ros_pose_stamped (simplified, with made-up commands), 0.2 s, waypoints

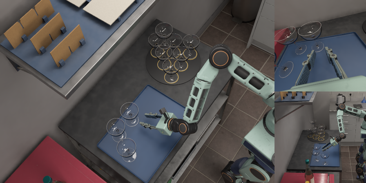R 517 382 67, 78 24 -58, 30 -95 0, 40. Camera -47 771 1623, 41 -26 -88, -67 -73 -9
pose: {position: {x: 0.5168, y: 0.3822, z: 0.0670}, orientation: {x: -0.879, y: -0.134, z: -0.452, w: 0.068}}
gripper: {position: 0.0404}

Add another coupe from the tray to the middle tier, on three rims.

pose: {position: {x: 0.5444, y: 0.3975, z: 0.0570}, orientation: {x: -0.879, y: -0.134, z: -0.452, w: 0.069}}
